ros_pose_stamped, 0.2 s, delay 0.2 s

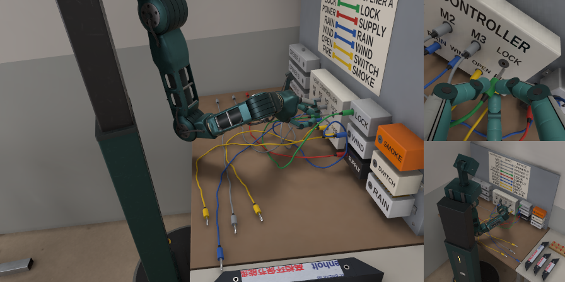R 470 -143 142, 87 -4 -48, -9 -99 -8, 11, tips 0 -15 152, 9 5 150, -14 8 152. Base. Camera -55 -872 605, 21 83 -52, 94 -31 -11
pose: {position: {x: 0.4704, y: -0.1431, z: 0.1417}, orientation: {x: -0.859, y: 0.059, z: -0.508, w: 0.009}}
gripper: {position: 0.0109}
thumb: {thumb_x: 0.0000, thumb_y: -0.0154, thumb_z: 0.1524}
index: {index_x: 0.0086, index_y: 0.0050, index_z: 0.1501}
middle: {middle_x: -0.0138, middle_y: 0.0080, middle_z: 0.1525}
base: {forward: 0.0000, left: 0.0000, turn_left: 0.000}

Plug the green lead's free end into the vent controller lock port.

pose: {position: {x: 0.4720, y: -0.1431, z: 0.1408}, orientation: {x: -0.859, y: 0.059, z: -0.508, w: 0.008}}
gripper: {position: 0.0000}
thumb: {thumb_x: 0.0000, thumb_y: -0.0120, thumb_z: 0.1504}
index: {index_x: 0.0095, index_y: 0.0057, index_z: 0.1498}
middle: {middle_x: -0.0093, middle_y: 0.0045, middle_z: 0.1500}
